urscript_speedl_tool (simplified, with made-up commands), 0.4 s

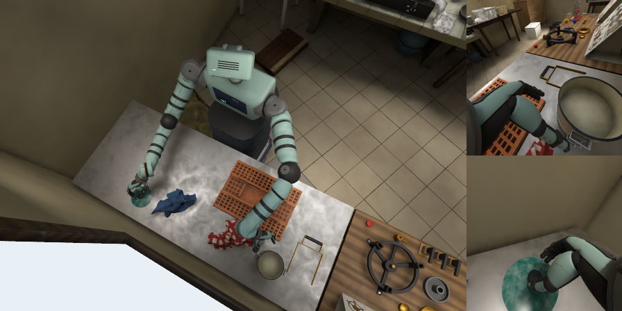R -563 1369 269, 2 89 -45, -100 0 -4, 43, tips 13 11 105, 18 67 106, 4 67 105. L 107 1260 4, 0 82 -57, -87 -28 -41, 81, tips 13 11 103, 18 -88 105, 3 -90 105. Base. Camera 1430, -3 94 34, 100 3 0

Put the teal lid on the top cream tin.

right: speedl(in_tool([-0.036, 0.000, 0.069, 0.00, 0.00, 0.00]), a=5)
right: rq_move(160)
right: set_thumb([0.000, 0.012, 0.000])
right: set_index([0.000, -0.020, 0.000])
right: set_middle([0.000, -0.018, 0.000])
left: speedl(in_tool([0.000, 0.000, 0.000, 0.00, 0.00, 0.00]), a=5)
left: rq_move(0)
left: set_thumb([0.000, 0.000, 0.000])
left: set_index([0.000, 0.000, 0.000])
left: set_middle([0.000, 0.000, 0.000])
set_base([0.000, 0.000, 0.000])
